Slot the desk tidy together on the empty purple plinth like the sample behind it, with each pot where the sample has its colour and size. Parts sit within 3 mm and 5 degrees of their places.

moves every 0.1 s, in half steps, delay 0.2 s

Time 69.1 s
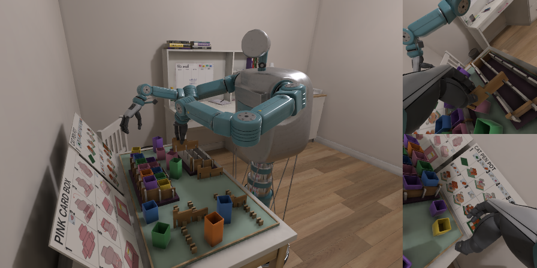C521 R410601519500600500437500422062t515508624i524585625m507585625e484564575 L478600486500600500545500410001t515461624i524445625m507445625e536557411

L488504619
L490510608
L495518575
L497524543
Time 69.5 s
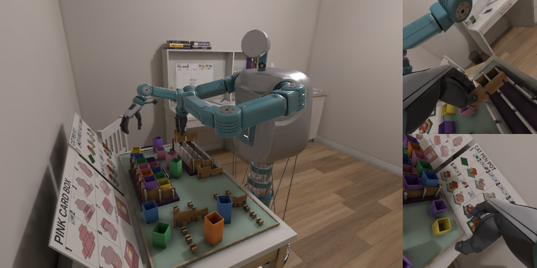C521 R410601519500600500437500422062t515508624i524585625m507585625e484564575 L476600512500600500545500410001t515461624i524445625m507445625e524557430

L499518517
hold
hold
Lt500488496
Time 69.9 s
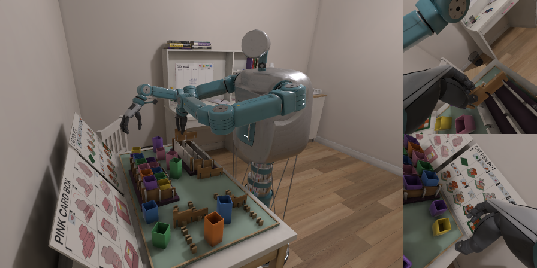C521 R410601519500600500437500422062t515508624i524585625m507585625e484564575 L475604523500600500545500411001t515461624i524445625m507445625e521559439

hold
L499500498503500501500
L499504498508502502500
L499506498508504502500
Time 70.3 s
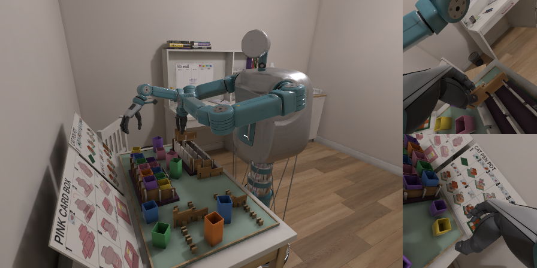C521 R410601519500600500437500422062t515508624i524585625m507585625e484564575 L475604523500600500545500410001t515461624i524445625m507445625e521559439

hold
L499506498
L500516500
L500526500e503506501
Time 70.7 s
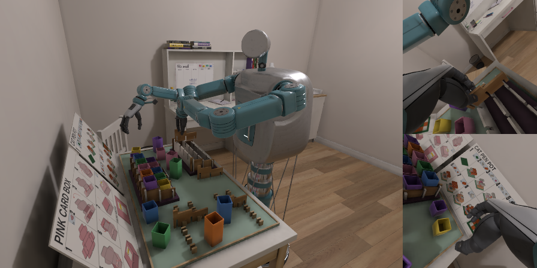C521 R410601519500600500437500422062t515508624i524585625m507585625e484564575 L475605523499600505543505410001t515461624i524445625m507445625e522561437

L500534500
L500538500
L500540500
L500540500
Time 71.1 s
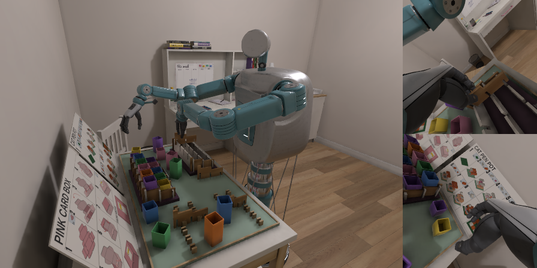C521 R410601519500600500437500422062t515508624i524585625m507585625e484564575 L475611523499600504543504410001t515461624i524445625m507445625e522563438

L500540500
L500536500
L500530500
L500520500
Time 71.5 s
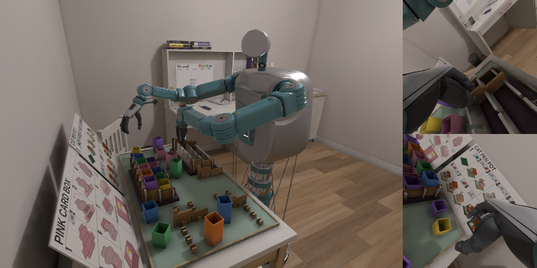C521 R410601519500600500437500422062t515508624i524585625m507585625e484564575 L475619523499600504543504410001t515461624i524445625m507445625e523568439

L500510500
hold
hold
L500502500t500494499i499503499m499503499
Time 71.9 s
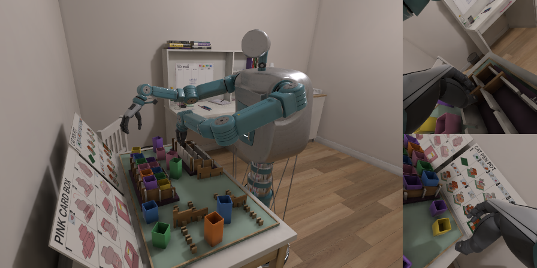C521 R410601519500600500437500422062t515508624i524585625m507585625e484564575 L475623523499600504543504410001t515461624i524445625m507445625e524570439

Lt501500500i500501500m500501500
Lt500501500i500499500m500499500
L500500500t500501500i500498500m500498500
L500488500t500501500i500497500m500497500
L502470499t500502500i500497500m500497500
L501444494t500508500i500492500m500492500
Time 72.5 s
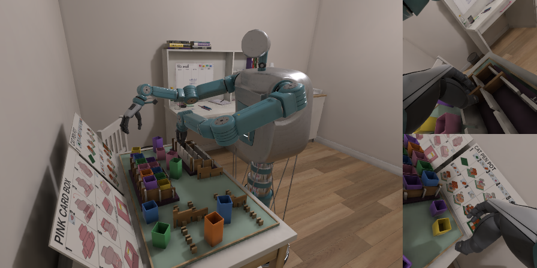C521 R410601519500600500437500422062t515508624i524585625m507585625e484564575 L475623523499600504543504410005t515463625i524443625m507443625e524570439

L507430486t500509500i500492500m500491500e493460476
L523440448e510464440
L544466408499500498500m500497500
L554484387i500499500
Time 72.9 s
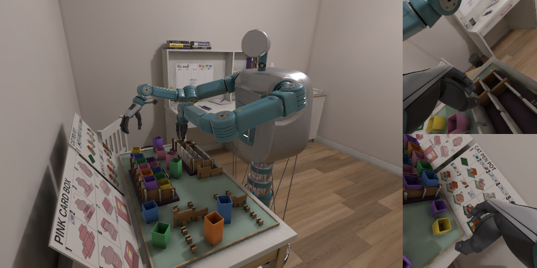C521 R410601519500600500437500422062t515508624i524585625m507585625e484564575 L476611521499600504543505410021t515471625i524435625m507435625e523565436

L558492382499500498500
L556496383
L556500383499500498500e585486407
L556502383
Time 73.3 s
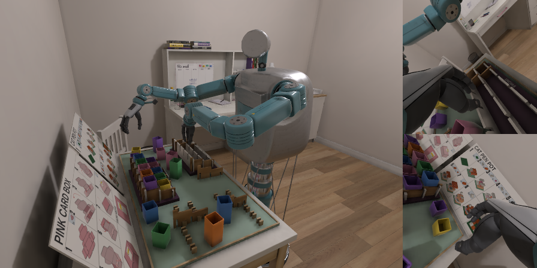C521 R410601519500600500437500422062t515508624i524585625m507585625e484564575 L487607497499600504543504410024t515473625i524433625m507433625e534562416

L558502382496500498500
L558504382
L556504383
L556504383499498498500
